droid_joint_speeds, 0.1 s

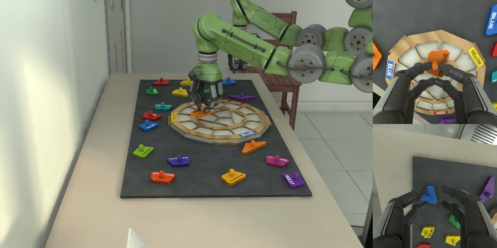R joints 21 -7 78 42 119 149 -13, 496 -359 81, -1 0 -100, -35 94 0, 27, tips 18 -21 147, 18 21 146, -18 21 146, -18 -21 146. L joints -11 10 69 32 122 145 -76, 570 104 92, -1 1 -100, 87 -49 -1, 7, tips 18 11 146, 18 -11 146, -18 -5 143, -18 5 143. Torso joints 645. Base. Camera 430 1423 632, 14 -90 -42, -99 -16 2

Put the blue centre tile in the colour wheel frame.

[-0.09, 0.17, -0.13, -0.06, 0.05, -0.15, -0.12, 0.79, 0.000, 0.000, 0.000, 0.000, 0.000, 0.000, 0.000, 0.000, 0.000, 0.000, 0.000, 0.000, -0.32, 0.65, -0.64, -0.14, 0.18, -0.22, 0.34, 1.00, 0.000, 0.000, 0.000, 0.000, 0.000, 0.000, 0.000, 0.000, 0.000, 0.000, 0.000, 0.000, 0.000, 0.000, 0.000, 0.00]
